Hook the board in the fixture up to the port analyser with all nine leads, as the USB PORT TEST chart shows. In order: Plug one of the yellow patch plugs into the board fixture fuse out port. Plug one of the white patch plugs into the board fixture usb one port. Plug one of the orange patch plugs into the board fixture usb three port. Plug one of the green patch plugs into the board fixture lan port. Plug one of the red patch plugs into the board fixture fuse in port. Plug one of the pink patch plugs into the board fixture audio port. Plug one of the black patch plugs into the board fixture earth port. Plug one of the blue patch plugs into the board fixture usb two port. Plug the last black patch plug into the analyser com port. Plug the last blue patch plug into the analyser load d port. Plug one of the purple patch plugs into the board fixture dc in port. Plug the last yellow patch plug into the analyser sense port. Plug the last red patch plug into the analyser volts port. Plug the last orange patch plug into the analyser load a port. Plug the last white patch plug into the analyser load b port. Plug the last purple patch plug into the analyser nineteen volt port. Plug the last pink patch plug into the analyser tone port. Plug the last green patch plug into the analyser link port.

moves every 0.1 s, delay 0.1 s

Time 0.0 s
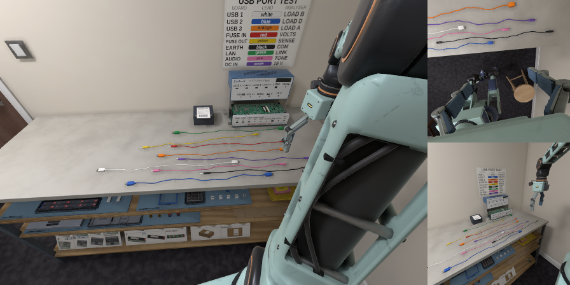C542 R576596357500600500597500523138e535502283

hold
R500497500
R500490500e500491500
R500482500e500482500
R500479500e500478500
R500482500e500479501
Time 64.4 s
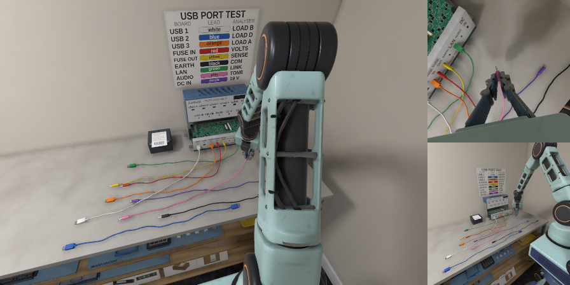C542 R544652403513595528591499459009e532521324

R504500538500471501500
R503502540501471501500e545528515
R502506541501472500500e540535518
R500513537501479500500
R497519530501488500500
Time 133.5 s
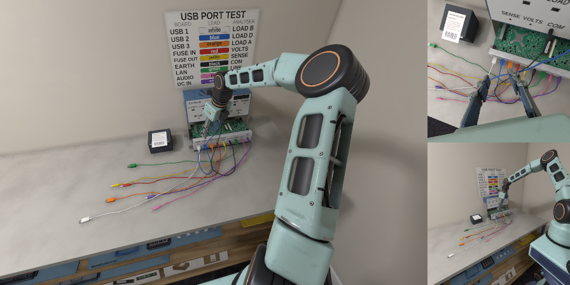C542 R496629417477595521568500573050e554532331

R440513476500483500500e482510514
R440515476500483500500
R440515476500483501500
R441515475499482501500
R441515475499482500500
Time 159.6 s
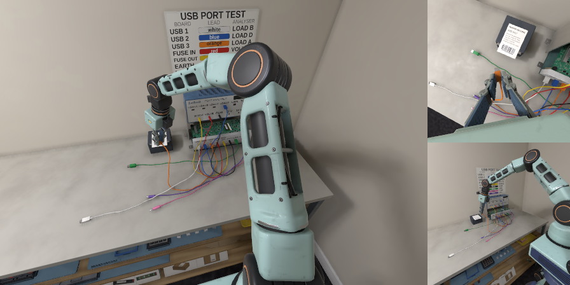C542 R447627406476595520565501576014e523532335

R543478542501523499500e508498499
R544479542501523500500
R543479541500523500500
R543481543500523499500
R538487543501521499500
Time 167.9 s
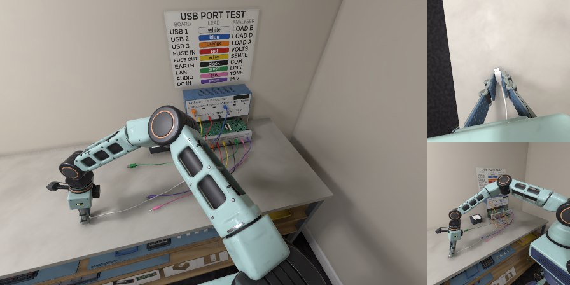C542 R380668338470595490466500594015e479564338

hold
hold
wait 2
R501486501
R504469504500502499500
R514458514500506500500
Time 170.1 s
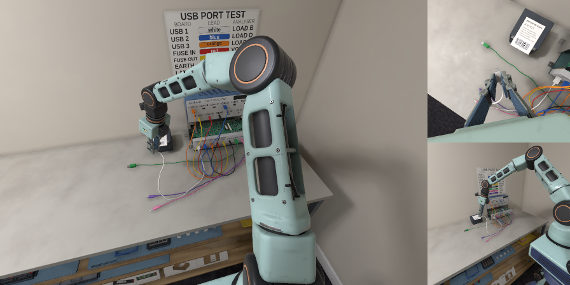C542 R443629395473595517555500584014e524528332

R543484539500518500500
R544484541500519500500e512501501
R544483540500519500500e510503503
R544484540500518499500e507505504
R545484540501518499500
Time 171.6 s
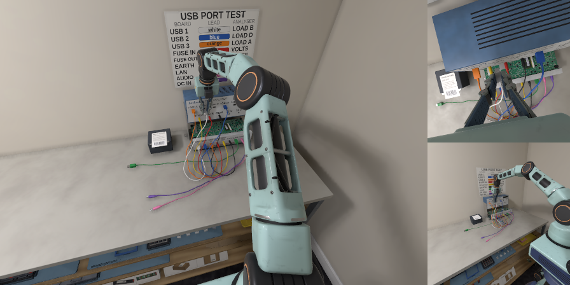C542 R494618449493595530597500523014e527546345

R499499503
hold
hold
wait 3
R500500501
R499499503
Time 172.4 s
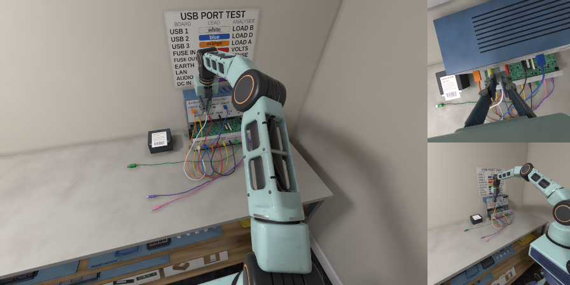C542 R493618450493595530597500523014e527546346

R499500505
R499501505
R499500505
R499500506501500500500
R498500507
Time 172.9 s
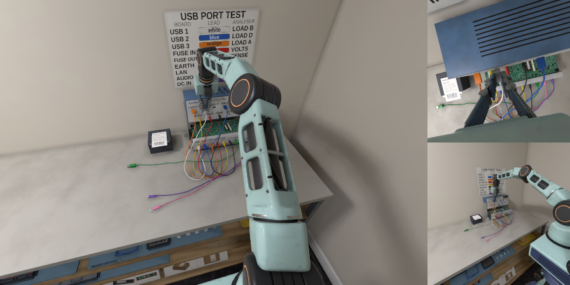C542 R493618452493595530597500523014e525550348

R498500509502500501500
R497500510
R498499510
R498499508
hold
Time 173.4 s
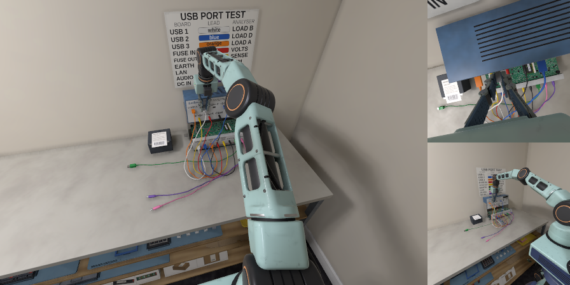C542 R493618454493595530597500523014e523553349

hold
R499500502502500500500
R500500499501500500500
R500500498
hold
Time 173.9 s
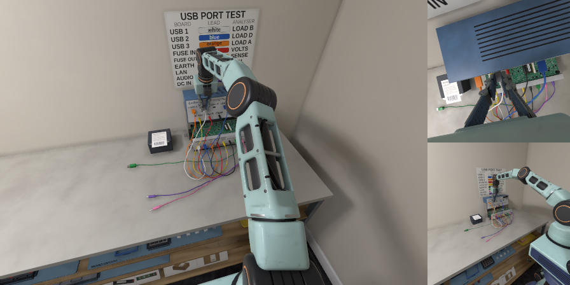C542 R493618453493595531597500523014e524551348

hold
R500500498499500500510
R500500498499500500508
hold
hold
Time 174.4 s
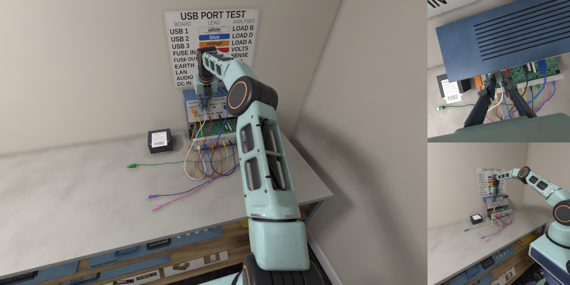C542 R493618453493595531597500523022e524551348

R500497499
R500486495500499500500
R498476488500497500500
R489481472501490500500
R479495458501482500527e524462476
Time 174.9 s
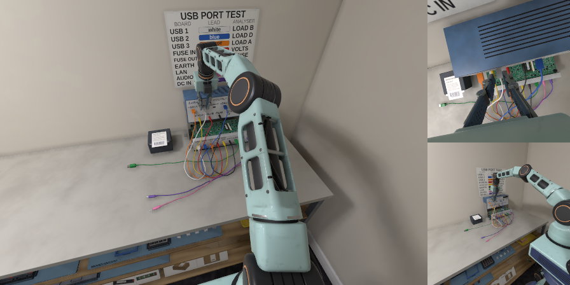C542 R492612450492595530597500525022e525547346

R474510451500478500500
R472520452500477501500
R471526453500477501500
R471527453500477501500
R471527454499477501500
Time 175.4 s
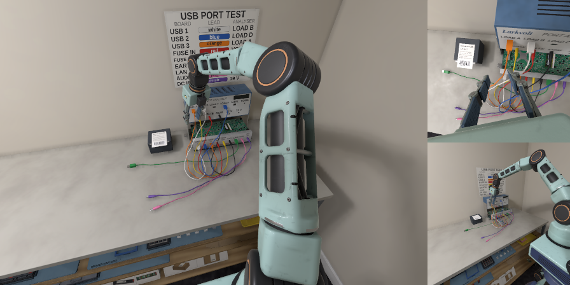C542 R478618426481594527580499560049e535531334

R471527453499476501500
R472527453500477501500
R472527453500477501500
R472527453499477501500e506509508
R472527453499477501500
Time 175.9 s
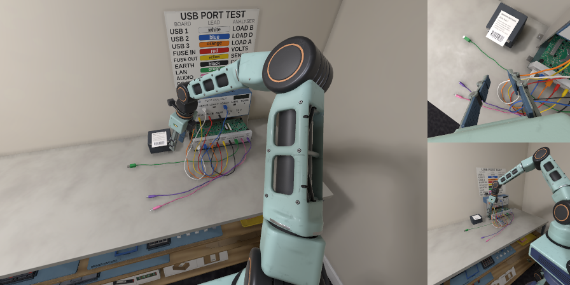C542 R462633401470594517547499588049e539529333

R473527454500477501500
R472527453500477501500
R472529454499478501500
R474530457499480501500
R480530464500486501500
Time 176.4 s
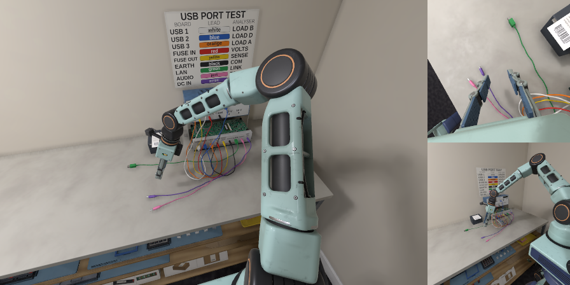C542 R445650373464593501502500600049e535538340

R486528473500493501500
R490521483499497500500
R495515490
R498508496500500500500
R499504498
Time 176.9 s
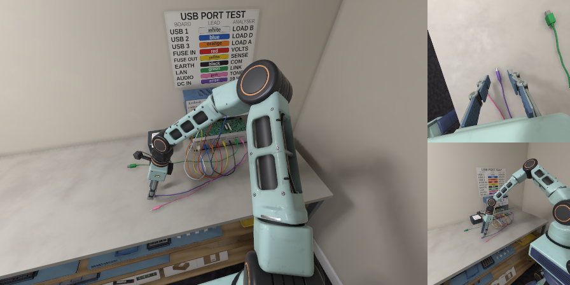C542 R439662362464593496491500600049e529542343

hold
hold
hold
R501503500500497502470
R500506500500494504500
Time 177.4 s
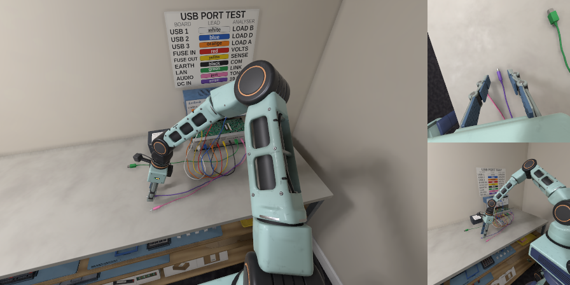C542 R439663362464593497491500600049e528542343

R500509501500496504500
R500511501500499502473
R500511499
R500507500500500500481
hold
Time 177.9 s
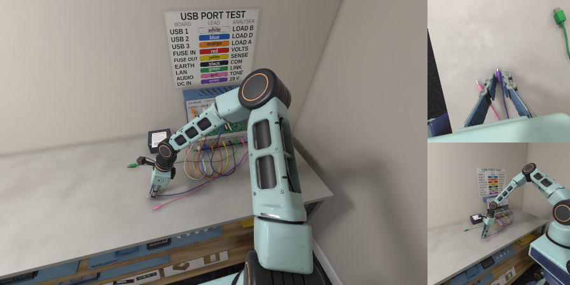C542 R439668362460591494486500599017e530547346

hold
hold
hold
hold
hold
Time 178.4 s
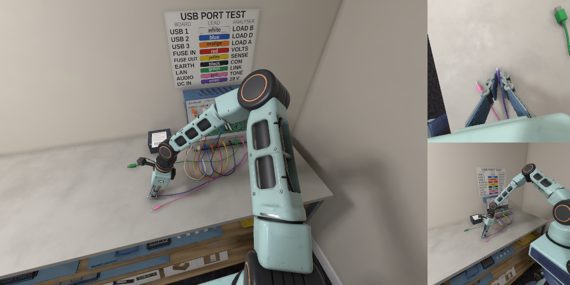C542 R439668362460591494486500599008e530547346

hold
R501484501
R505466505500502500500e516485490
R517457515500507500500e526479485
R529459526499512500500
R539467535499516500500
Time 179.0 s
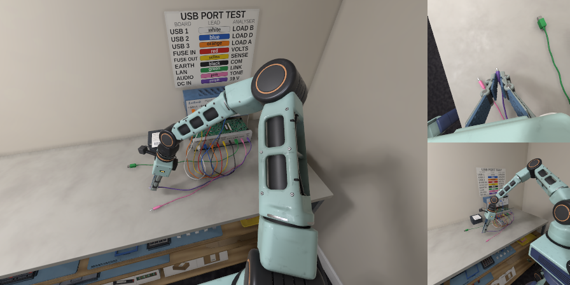C542 R446652368460592499496499600008e540538340

R545475540499518500500
R546480542500519500500
R547482543500520500500
R548481543500520500500
R547482541500519500500e518494487
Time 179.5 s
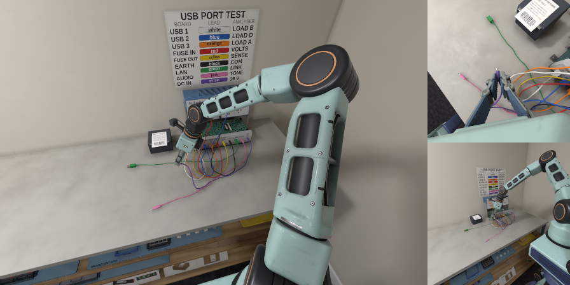C542 R469641388461591511528500596008e552532332

R547482542500519499500e514495489
R547481543500520499500
R547481542500520500500
R548481542501520500500
R548481542501520500500
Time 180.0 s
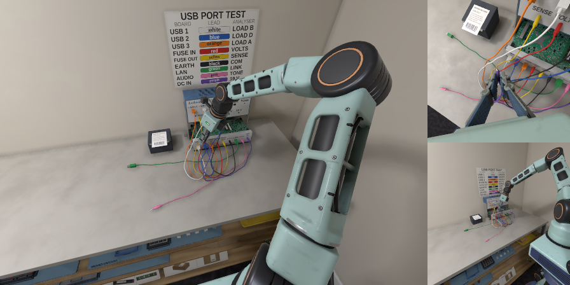C542 R497630412468591525564501577008e559529326

R548482542500519499500
R547483542500519499500
R548484543501520499500e500508508
R548489543501520500500
R549496543500520500500
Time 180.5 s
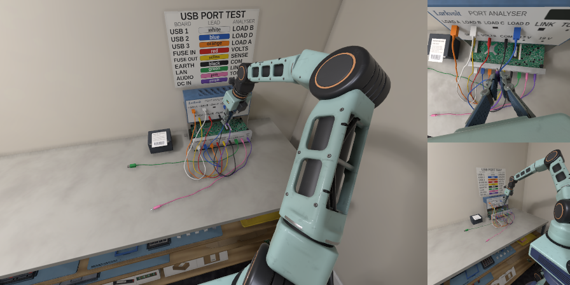C542 R521621433479592534585500552008e560532328

R547506545500520499500
R541515544501518499500
R526521537502513499500
R512523528501507499500
R502519518501503499500
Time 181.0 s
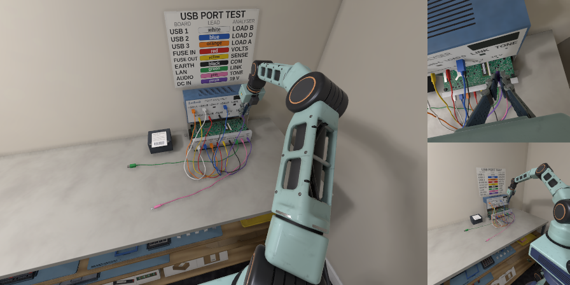C542 R542627454489592538597501525008e556547340

R498513511
R497506507
R498501506
R499501504
R499500503
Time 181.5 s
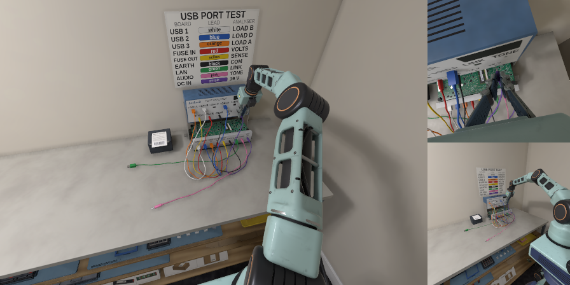C542 R542632460491592539597500523008e553555346

hold
hold
hold
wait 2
R500499501
R499499503
